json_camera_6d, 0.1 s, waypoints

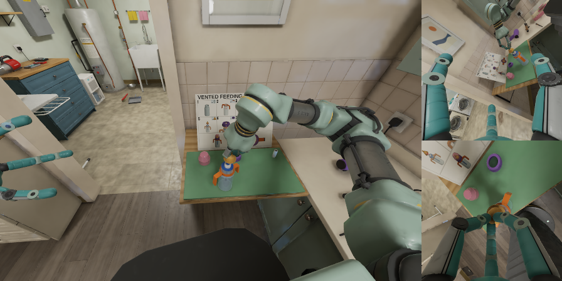R 73 38 525, -12 47 87, 31 85 -42, 7, tips 0 -10 146, 10 5 147, -11 5 147. L -349 34 318, 88 -26 40, 41 83 -38, 142, tips 0 82 147, 71 -41 147, -71 -41 147. Base. Camera 593, 0 -75 -66
{"right": {"position": [0.073, 0.038, 0.525], "rotation": [0.944, -0.220, 0.247, 0.309, 0.854, -0.418], "gripper": 0.007, "thumb": [0.000, -0.010, 0.146], "index": [0.010, 0.005, 0.147], "middle": [-0.011, 0.005, 0.147]}, "left": {"position": [-0.349, 0.034, 0.318], "rotation": [0.230, -0.501, -0.834, 0.412, 0.827, -0.383], "gripper": 0.142, "thumb": [0.000, 0.082, 0.147], "index": [0.071, -0.041, 0.147], "middle": [-0.071, -0.041, 0.147]}, "base": [0.000, 0.000, 0.000]}

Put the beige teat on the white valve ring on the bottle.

{"right": {"position": [0.065, 0.046, 0.524], "rotation": [0.938, -0.230, 0.260, 0.324, 0.848, -0.420], "gripper": 0.000, "thumb": [0.000, -0.001, 0.141], "index": [-0.005, -0.003, 0.138], "middle": [0.005, -0.003, 0.137]}, "left": {"position": [-0.349, 0.034, 0.318], "rotation": [0.232, -0.500, -0.834, 0.412, 0.828, -0.381], "gripper": 0.142, "thumb": [0.000, 0.082, 0.147], "index": [0.071, -0.041, 0.147], "middle": [-0.071, -0.041, 0.147]}, "base": [0.000, 0.000, 0.001]}
